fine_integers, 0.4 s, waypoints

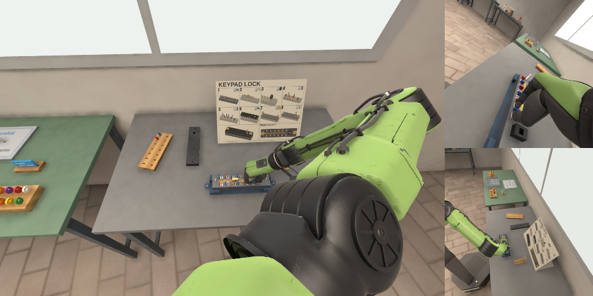R 275 -398 57, 9 5 -99, 73 68 10, 1, tips 15 35 123, 16 57 125, 6 45 64, -10 43 57. Base. Head -46 52. Camera 103 -54 740, 43 -45 -78, -72 -70 0
27462,-39811,5731,12250,28272,1297,88,1473,3501,12322,1632,5696,12495,638,4482,6437,-1030,4272,5719,0,0,0,-7991,8999

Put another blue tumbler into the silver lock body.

27534,-39893,7245,12250,28271,1301,500,1478,3138,12413,1623,5730,12500,634,4482,6425,-1027,4227,5757,-2,0,1,-7985,8997
